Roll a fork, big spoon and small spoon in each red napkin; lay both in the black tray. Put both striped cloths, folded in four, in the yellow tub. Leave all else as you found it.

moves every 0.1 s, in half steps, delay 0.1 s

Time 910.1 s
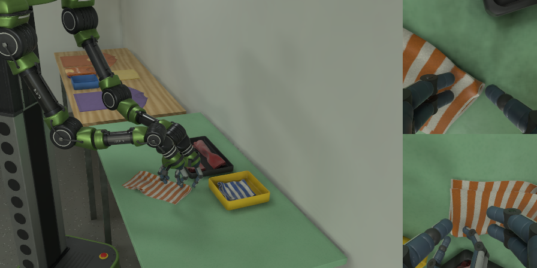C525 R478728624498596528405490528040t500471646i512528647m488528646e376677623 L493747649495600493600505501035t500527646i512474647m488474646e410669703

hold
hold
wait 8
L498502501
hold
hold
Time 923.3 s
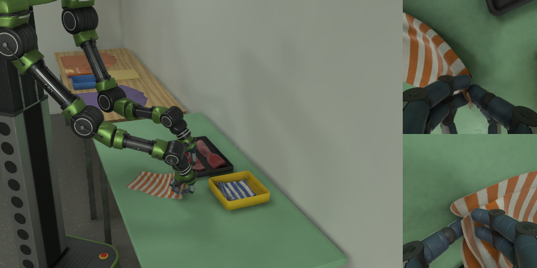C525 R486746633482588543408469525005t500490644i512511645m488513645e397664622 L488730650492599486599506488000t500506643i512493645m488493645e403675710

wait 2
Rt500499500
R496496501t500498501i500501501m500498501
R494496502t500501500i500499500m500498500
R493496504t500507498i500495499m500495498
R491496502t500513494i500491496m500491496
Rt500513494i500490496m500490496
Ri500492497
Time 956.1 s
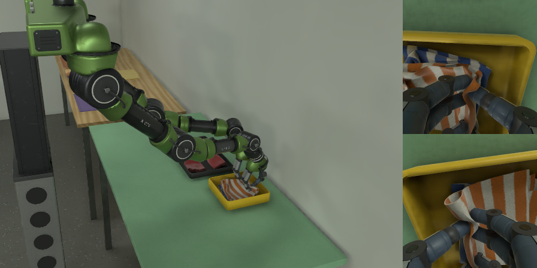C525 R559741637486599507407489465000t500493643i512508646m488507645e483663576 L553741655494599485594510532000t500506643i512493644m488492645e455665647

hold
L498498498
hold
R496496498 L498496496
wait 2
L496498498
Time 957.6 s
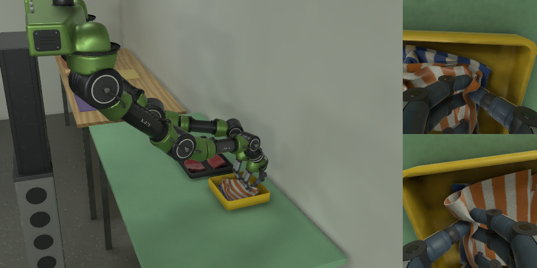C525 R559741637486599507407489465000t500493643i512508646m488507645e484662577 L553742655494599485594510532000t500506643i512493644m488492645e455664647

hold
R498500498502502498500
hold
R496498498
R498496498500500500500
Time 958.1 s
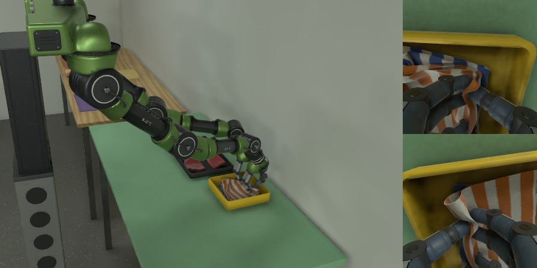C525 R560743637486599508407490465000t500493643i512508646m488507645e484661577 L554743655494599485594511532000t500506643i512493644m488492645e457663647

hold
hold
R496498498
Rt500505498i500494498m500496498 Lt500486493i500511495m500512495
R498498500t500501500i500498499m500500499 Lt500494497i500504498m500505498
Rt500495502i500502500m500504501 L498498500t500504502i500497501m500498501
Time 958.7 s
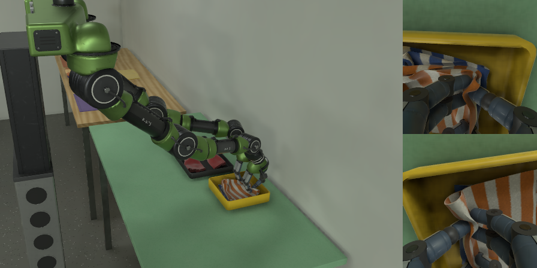C525 R560743637486599508407490465000t500493643i512509646m488507645e484661577 L554743655494599485594511532000t500507643i512493644m488492645e457662647

Rt500493502i500504500m500505501 Lt500507503i500494502m500495502
Rt500494502i500504501m500505502 Lt500507503i500494502m500495502
Rm500503501 Li500496501
R498496498t500494500i500505500m500506500 L498496498t500506500i500494500m500494500
L500494500
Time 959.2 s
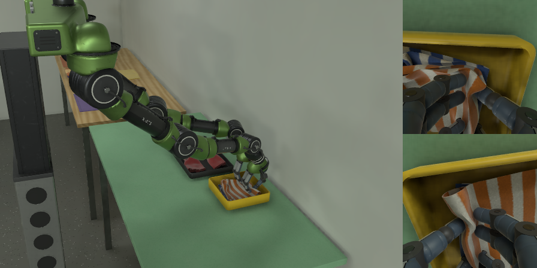C525 R560743638486599508407490465009t500486646i512513647m488512647e485660578 L554743655494599485594511532009t500514646i512487646m488487647e457662647

R500494498t500493500i500507500m500507500 Lt500507500i500493500m500493500
R502494500t500494500i500507500m500506500 L502494502t500506500i500494500m500494500
R502494500t500496500i500505500 L500494500
R500494500 L500494500
R498494498 L498494500
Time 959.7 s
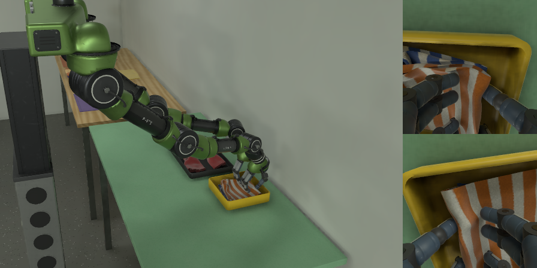C525 R561742638486599508407490465026t500478646i512521646m488521647e486659578 L554743655494599485594511532026t500522646i512479646m488479647e458661647

Rm500501500
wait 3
L496498498
R498496498 L496496498
R500490500500500498500 L498492500
R504484500502500496500 L502484502502498498500
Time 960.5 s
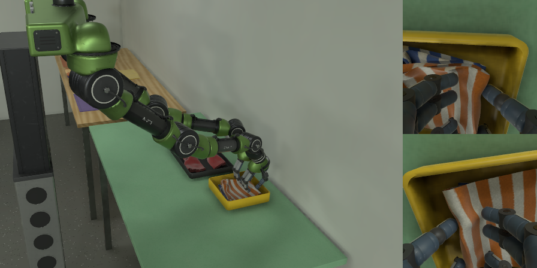C525 R561742638486599508407490465028t500477645i512522646m488522647e486659578 L555742655494599485594511532028t500523645i512478646m488478647e458661647

R506476502 L506476504502498496500
R508470503502500496500 L508470505502500496500
R508464503502500496500 L508464503502500496500
R506460504502500496500 L506460504502500496500
R502458500502500496500 L502456502502500496500
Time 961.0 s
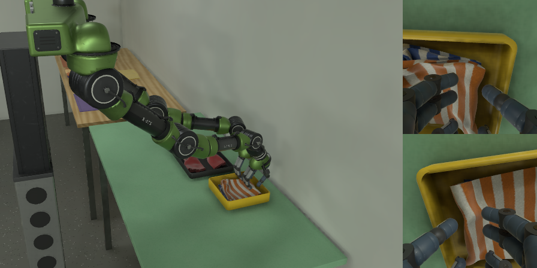C525 R563738639488599509407492465028t500477645i512522646m488522647e485660577 L556738656496599485594509532028t500523645i512478646m488478647e458662647

R498456498 L498456502502500496500
R496458494 L494458502
R495460492502500498500 L492462503
R495464492 L492464501500500498500
R495470492 L492470501
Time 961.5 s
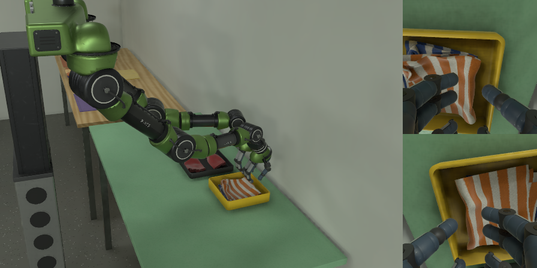C525 R563730639490599510406494465028t500477645i512522646m488522647e483663576 L556730657498599486594506532028t500523645i512478646m488478647e455665647

hold
L494488500
R498494498
hold
hold
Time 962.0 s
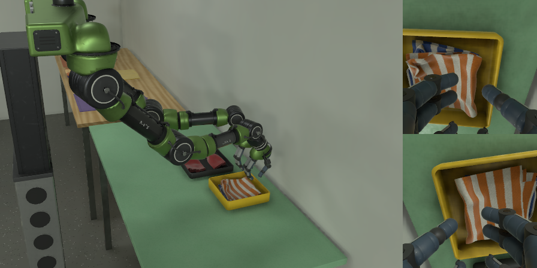C525 R563727638491599510406495465028t500477645i512522646m488522647e482665575 L556727657499599486595505532028t500523645i512478646m488478647e453666647

L498498498
R491492493500502498500t500496500i500504500m500504500 L488492499502498500500t500504500i500496500m500496500
R482480479500504496500 L472480498504494498500
R471468464500508494500t500493500i500507500m500507500 L454468498506490496500t500507500i500492500m500492500
R462460453499512492500 L440460497508486493500m500494500
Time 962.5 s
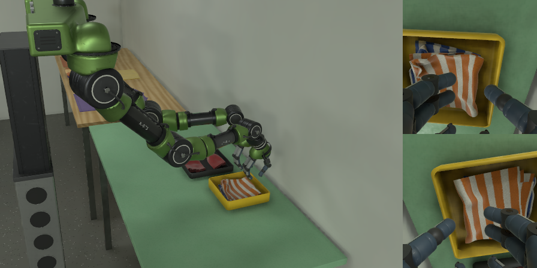C525 R562725636492599510406496466034t500474646i512525646m488525647e480666574 L554725657500599487594505534034t500526646i512475646m488475647e452667647

R456456445497514490500t500493500i500507500m500507500 L430456497508484493500t500507500i500493500m500493500
R451456442497514490500t500493500i500507500m500507500 L424456500508482493500t500507500i500494500m500494500
R449460438497514490500t500493500i500507500m500507500 L418458502508482493500t500507500i500493500m500493500
R446462430497516490500t500492500i500508500m500508500 L410462503508480493500t500508500i500492500m500492500
R440466422497518490500t500494500i500507500m500507500 L400466506510480493500t500506500i500493500m500493500
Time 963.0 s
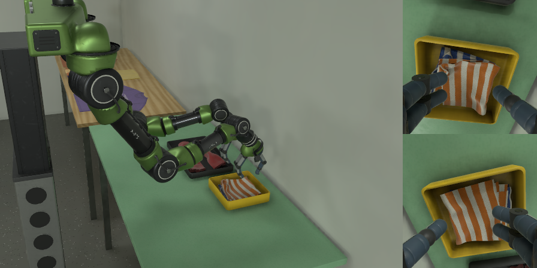C525 R554717626500600510403502475055t500463646i512535647m488535647e469676566 L540717658506600492590498544055t500537646i512465646m488465647e438678644

R435466413497518490500t500490500i500510500m500510500 L390466507510478495500t500510500i500490500m500490500
R429466407497518488500t500494500i500507500m500507500 L381468511510478495500t500506500i500493500m500493500
R424468400495518488500t500489500i500512500m500512500 L373468514510476495500t500511500i500489500m500488500
R420472394495520488500t500494500i500506500m500506500 L367472516512476495500t500506500i500494500m500494500
R417476390495520488500t500488500i500512500m500512500 L363476519512476495500t500512500i500488500m500488500
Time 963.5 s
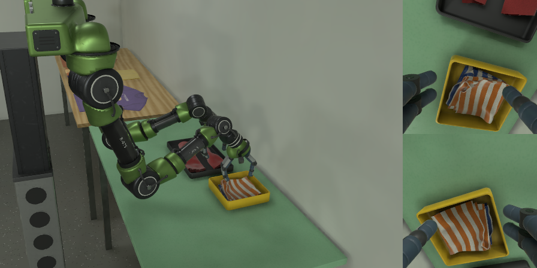C525 R541710608509599507401510487081t500450646i512549647m488549647e455686555 L518711660512599500582490557081t500550646i512452647m488451647e419687642

R415482390495520490500t500494500i500506500m500506500 L363482519512476495500t500506500i500494500m500494500
R415488390495520490500t500489500i500511500m500511500 L363488519510476497500t500511500i500489500m500489500
R416494394495520490500t500494500i500506500m500506500 L367494518510478497500t500506500i500493500m500494500
R418496398495518490500t500491500i500509500m500509500 L371498516510478497500t500509500i500491500m500491500
R422498404495518490500t500493500i500507500m500507500 L379500515510480497500t500507500i500493500m500493500
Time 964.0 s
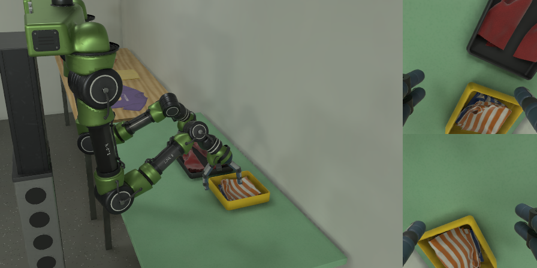C525 R524708587517598503401517500106t500438646i512561647m488561647e436691541 L492708664515599509571483568106t500562646i512439647m488439647e395691639

R425498410495516492500t500493500i500507500m500507500 L385500515510480497500t500507500i500493500m500493500
R429500415495514492500t500494500i500506500m500506500 L395500514508482497500t500506500i500494500m500494500
R434500421496514494500 L403498512508484497500
R438500429496512494500t500497500i500503500m500503500 L411498511508486499500t500503500i500497500m500497500
R443498434496512494500 L417498511506488500500
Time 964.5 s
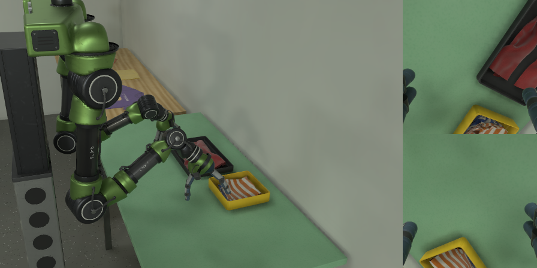C525 R510707570523597499403523510126t500427646i512572647m488572647e417690527 L471708667516597516562477575126t500573646i512428647m488428647e373690637

R447498440498510494500t500498500i500502500m500502500 L423500510506488500500t500502500i500498500m500498500
R449500442498510496500 L429500510506490500500
R460500453 L442500506504492500500
R474500470498504498500 L462500503
L482500501
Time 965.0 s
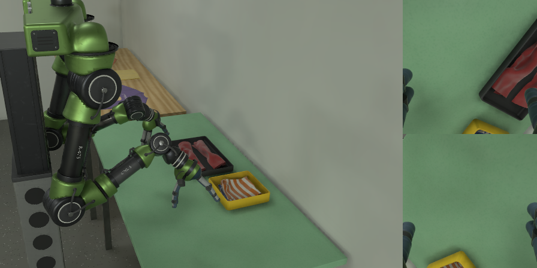C525 R501707559525597496405526516126t500425646i512574647m488574647e404686518 L457708669515597521556474579126t500575646i512426647m488426647e358686636

L494500500500498500500
hold
L500500500
hold
hold
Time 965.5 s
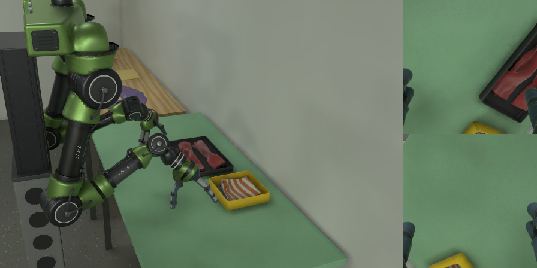C525 R500707558526597495405526516126t500425646i512574647m488574647e402685516 L455708669515597521555474579126t500575646i512426647m488426647e356685635

R500500500 L500500500
hold
L500500502
hold
hold
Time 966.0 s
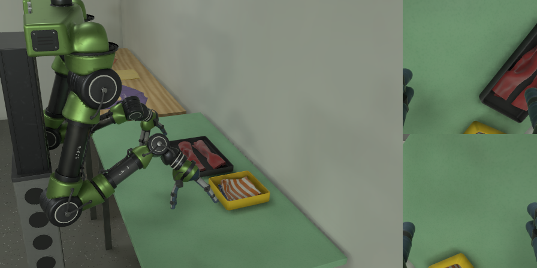C525 R500707558526597495405526516126t500425646i512574647m488574647e402685517 L455708670515597521555474579126t500575646i512426647m488426647e356685635

R498500500
hold
hold
hold
hold
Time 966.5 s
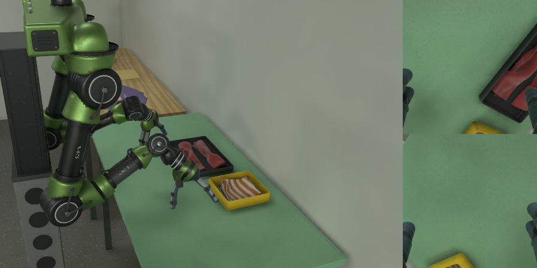C525 R500708558526597495405526516126t500425646i512574647m488574647e402685517 L455708670515597521555474579126t500575646i512426647m488426647e356685635

done
